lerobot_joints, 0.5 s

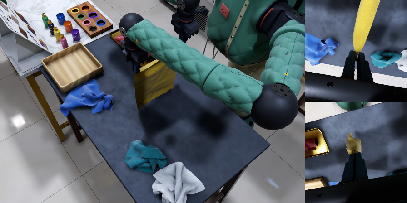R joints 109 29 -89 138 -72 85 -78, 422 10 287, 0 0 -100, -12 99 0, 2. L joints 109 35 -98 114 105 -86 -96, 665 41 288, -1 0 -100, -11 99 0, 7. Torso joints 626. Base. Camera 992 712 1104, -30 -50 -81, -86 51 0
{"right_j1.pos": 108.6, "right_j2.pos": 29.1, "right_j3.pos": -88.7, "right_j4.pos": 138.2, "right_j5.pos": -71.8, "right_j6.pos": 85.1, "right_j7.pos": -78.3, "right_grip.pos": 2, "left_j1.pos": 109.4, "left_j2.pos": 34.7, "left_j3.pos": -98.4, "left_j4.pos": 113.8, "left_j5.pos": 105.4, "left_j6.pos": -86.2, "left_j7.pos": -96.0, "left_grip.pos": 7, "t1.pos": 625.8, "forward.pos": 0.0, "left.pos": 0.0, "turn_left.pos": 0.0}

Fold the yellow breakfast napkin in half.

{"right_j1.pos": 105.6, "right_j2.pos": 24.0, "right_j3.pos": -92.8, "right_j4.pos": 137.7, "right_j5.pos": -78.3, "right_j6.pos": 81.9, "right_j7.pos": -74.2, "right_grip.pos": 2, "left_j1.pos": 106.9, "left_j2.pos": 38.3, "left_j3.pos": -101.2, "left_j4.pos": 116.7, "left_j5.pos": 101.3, "left_j6.pos": -83.5, "left_j7.pos": -97.0, "left_grip.pos": 5, "t1.pos": 626.4, "forward.pos": 0.0, "left.pos": 0.0, "turn_left.pos": 0.0}
